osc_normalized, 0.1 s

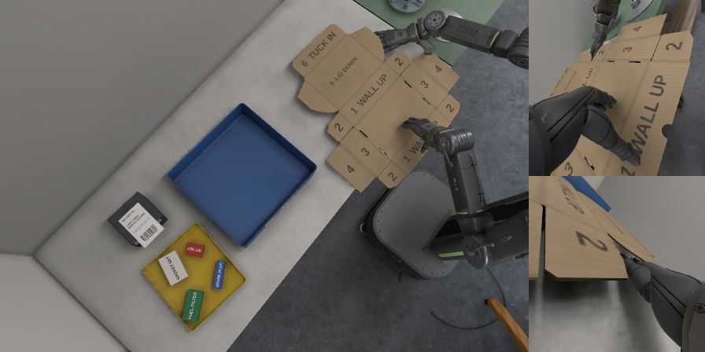R 624 -173 813, 22 22 -95, 68 66 31, 25, tips 47 87 63, 23 120 82, 4 129 86, -15 122 82, -34 103 71. L 342 43 870, -1 6 -100, -85 53 4, 81, tips 12 10 103, 17 -89 104, 4 -89 106, -10 -90 102, -23 -85 87. Base. Camera 438 705 1986, 17 -20 -96, -76 -65 1

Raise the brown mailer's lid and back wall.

[0.000, 0.000, 0.000, 0.000, 0.000, 0.000, 0.40, 0.000, 0.000, 0.000, 0.000, 0.000, 0.000, 0.000, 0.000, 0.000, 0.000, 0.000, 0.000, 0.000, 0.000, 0.000, 0.068, -0.011, -0.028, -0.016, 0.009, 0.020, -1.00, 0.000, 0.000, 0.000, 0.000, 0.000, 0.000, 0.000, 0.000, 0.000, 0.000, 0.000, 0.000, 0.000, 0.000, 0.000, 0.000, 0.000, 0.000]
